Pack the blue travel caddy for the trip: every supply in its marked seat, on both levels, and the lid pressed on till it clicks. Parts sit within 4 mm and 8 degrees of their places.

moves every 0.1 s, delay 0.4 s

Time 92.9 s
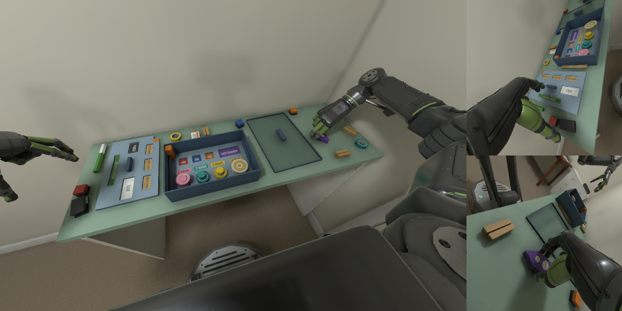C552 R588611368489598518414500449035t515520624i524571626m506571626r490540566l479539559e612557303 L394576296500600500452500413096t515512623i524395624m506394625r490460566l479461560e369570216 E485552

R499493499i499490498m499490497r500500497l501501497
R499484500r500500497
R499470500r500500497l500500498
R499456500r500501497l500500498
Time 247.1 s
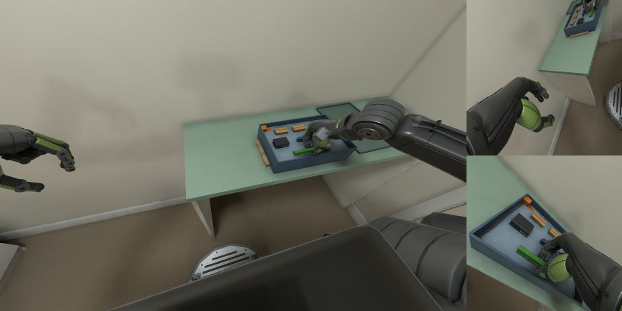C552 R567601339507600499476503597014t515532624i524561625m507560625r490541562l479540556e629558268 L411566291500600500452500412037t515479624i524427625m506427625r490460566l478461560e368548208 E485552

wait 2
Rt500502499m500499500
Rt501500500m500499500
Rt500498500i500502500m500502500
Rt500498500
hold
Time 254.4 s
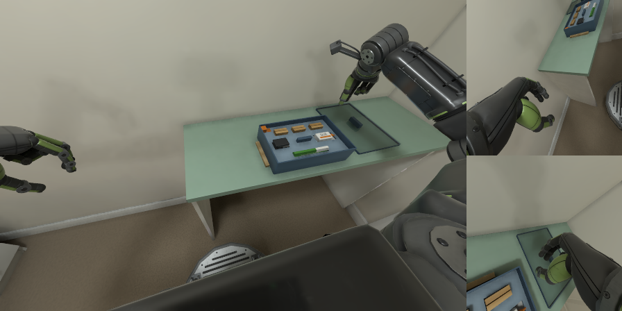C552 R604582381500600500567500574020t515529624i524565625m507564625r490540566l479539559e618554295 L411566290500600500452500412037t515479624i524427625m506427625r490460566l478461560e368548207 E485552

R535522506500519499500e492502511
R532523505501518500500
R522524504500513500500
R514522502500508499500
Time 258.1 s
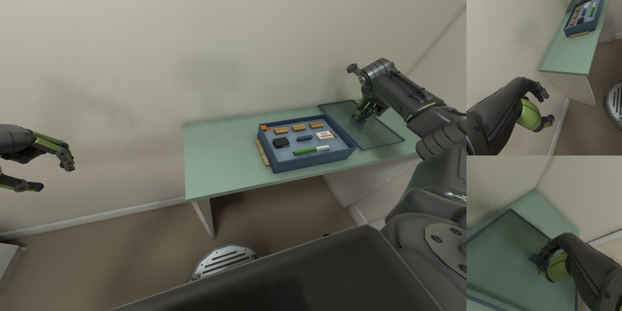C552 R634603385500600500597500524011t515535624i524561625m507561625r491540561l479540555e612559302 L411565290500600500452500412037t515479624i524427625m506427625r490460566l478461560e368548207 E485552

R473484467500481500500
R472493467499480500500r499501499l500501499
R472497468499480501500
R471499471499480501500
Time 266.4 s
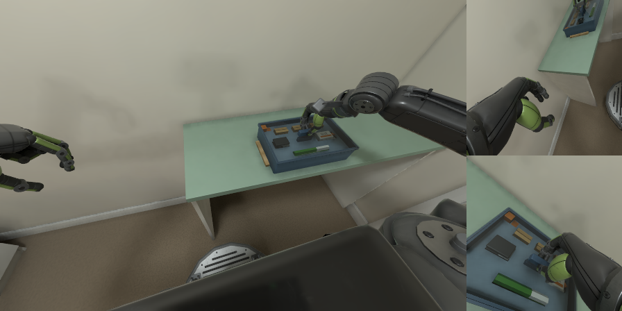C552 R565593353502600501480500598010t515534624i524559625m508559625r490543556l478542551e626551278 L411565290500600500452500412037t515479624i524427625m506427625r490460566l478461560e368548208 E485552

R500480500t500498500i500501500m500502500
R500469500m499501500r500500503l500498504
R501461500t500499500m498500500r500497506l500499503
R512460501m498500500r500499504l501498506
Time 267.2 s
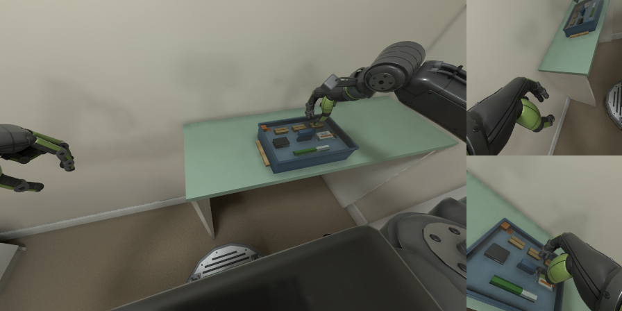C552 R565580353501600501480500598020t515529624i524563625m508564625r490542559l478540554e626551280 L411565291500600500452500412037t515479624i524427625m506427625r490460566l478461560e368548208 E485552

R550496505i500505500m500505500l500500501
R549498505
R546499505
R537500504e502502494
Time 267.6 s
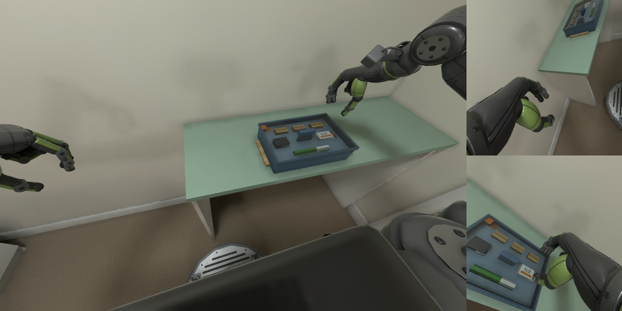C552 R582568355501600501479500598054t515513624i524582625m506582625r490540565l479539559e627549275 L411565291500600500452500412037t515479624i524427625m506427625r490460566l478461560e368548208 E485552

R527500503e501504496
R514499502500500499500e500501499
hold
hold
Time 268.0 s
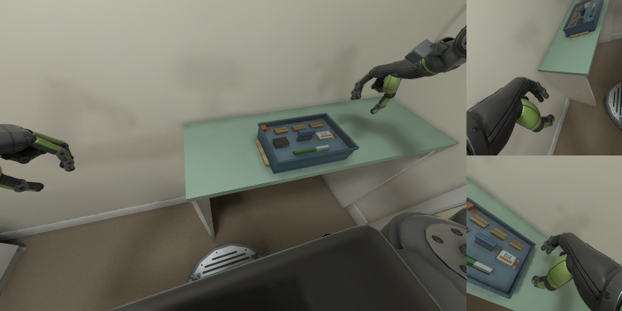C552 R601568357501600501479499598060t515509624i524584625m506584625r490540566l479539560e629546267 L411565291500600500452500412037t515479624i524427625m506427625r490460566l478461560e368548208 E485552

hold
hold
hold
R498499501
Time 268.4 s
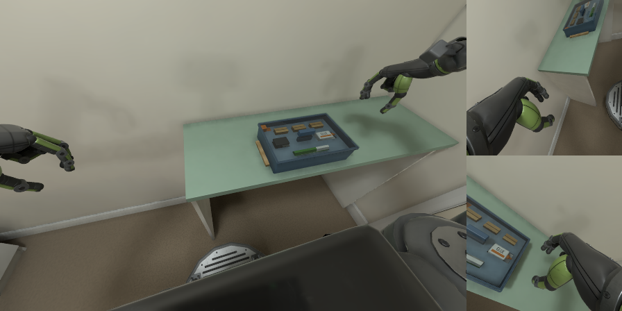C552 R608568357502600501479500598060t515509624i524584625m506584625r490540566l479539560e629547266 L411565291500600500452500412037t515479624i524427625m506427625r490460566l478461560e368548208 E485552

hold
hold
hold
hold
hold
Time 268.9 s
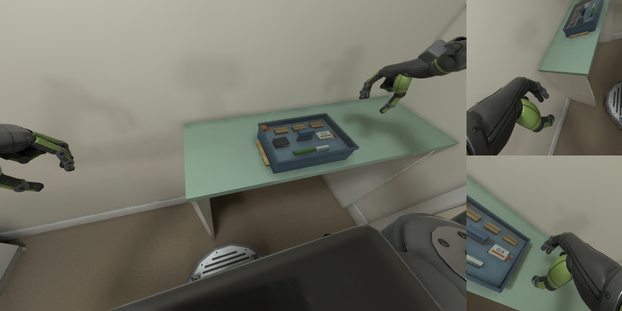C552 R608568357502600501479500598060t515509624i524584625m506584625r490540566l479539560e629547266 L411565291500600500452500412037t515479624i524427625m506427625r490460566l478461560e368548208 E485552

hold
hold
hold
hold
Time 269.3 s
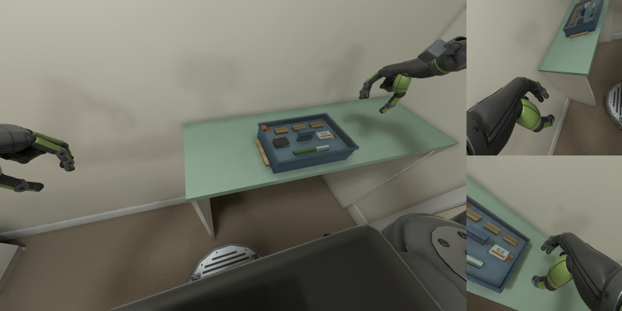C552 R608568357502600501479500598060t515509624i524584625m506584625r490540566l479539560e629547266 L411565291500600500452500412037t515479624i524427625m506427625r490460566l478461560e368548208 E485552

hold
hold
hold
hold
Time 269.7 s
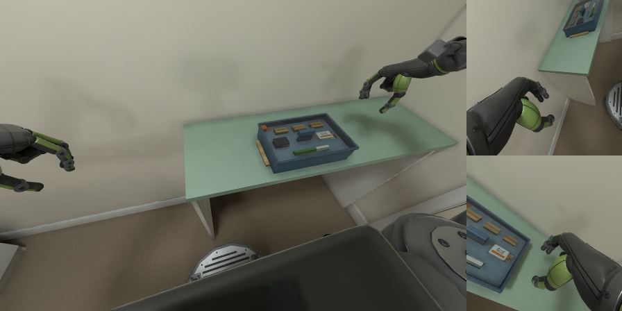C552 R608568357502600501479500598060t515509624i524584625m506584625r490540566l479539560e629547266 L411565291500600500452500412037t515479624i524427625m506427625r490460566l478461560e368548208 E485552

done
